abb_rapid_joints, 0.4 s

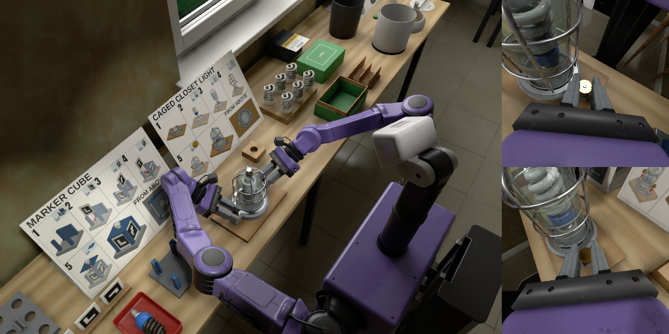R joints 98 71 68 119 116 30 -53, 498 -130 60, 33 77 -54, 92 -39 0, 23. L joints 89 9 74 44 99 137 -168, 492 24 60, -75 -37 -55, -44 90 0, 23. Torso joints 593. Base. Camera 28 540 1153, 38 -49 -78, -79 -61 -1
T_ROB_R: MoveAbsJ [98.0,71.4,68.4,119.2,115.9,30.1,-53.5], vmax, fine, tool0;
T_ROB_R: g_MoveTo 23.5;
T_ROB_L: MoveAbsJ [89.2,8.8,74.3,44.3,99.0,136.5,-168.2], vmax, fine, tool0;
T_ROB_L: g_MoveTo 23.2;
Set_torso [592.7];
Set_base [0.0,0.0,0.0];

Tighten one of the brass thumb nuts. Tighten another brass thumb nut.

T_ROB_R: MoveAbsJ [97.8,71.2,68.7,118.9,116.4,30.5,-54.3], vmax, fine, tool0;
T_ROB_R: g_MoveTo 39.1;
T_ROB_L: MoveAbsJ [89.1,8.5,74.1,43.7,99.0,137.2,-168.9], vmax, fine, tool0;
T_ROB_L: g_MoveTo 35.2;
